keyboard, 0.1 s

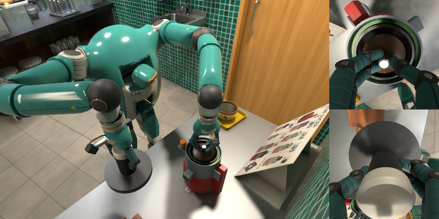R -141 480 340, 0 100 0, -72 0 69, 43, tips 0 -30 145, 12 30 146, -12 30 146. L 112 588 457, 0 100 0, -99 0 -11, 8, tips 0 15 145, 12 -9 146, -12 -10 146. Base. Camera 802, -4 65 76, 100 6 0

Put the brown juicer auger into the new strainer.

R> x15 L> a1 f2 x8 middle 0 0 -1
